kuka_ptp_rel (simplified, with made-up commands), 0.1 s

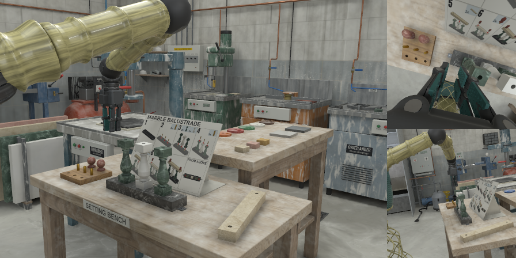R joints 110 16 64 96 -71 -69 77, 723 91 1009, -1 1 -100, -10 -100 0, 24. Torso joints 692. Base. Camera -280 -959 1271, 82 54 -19, 55 -83 1

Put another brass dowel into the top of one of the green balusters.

PTP_REL {A1 -1.02, A2 -2.38, A3 -0.22, A4 -2.06, A5 0.02, A6 0.35, A7 0.36}
